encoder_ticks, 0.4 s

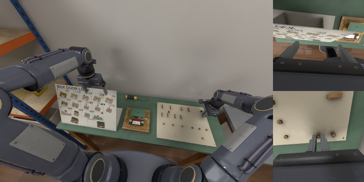R joints 30 44 4 79 -27 51 -101, 502 -442 897, 0 0 -100, 100 -1 0, 11. L joints 1 6 0 97 -21 77 3, 404 298 1152, 0 0 -100, 0 -100 0, 110. Torso joints 577. Base. Camera 51 11 1590, 66 10 -74, 14 -99 0
2387,2547,2094,2947,1741,2628,902,11,2061,2121,2048,3146,1814,2930,2088,110,577,0,0,2048

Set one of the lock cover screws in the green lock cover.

2383,2532,2097,2945,1744,2645,900,0,2061,2121,2048,3147,1814,2930,2087,110,577,0,0,2048
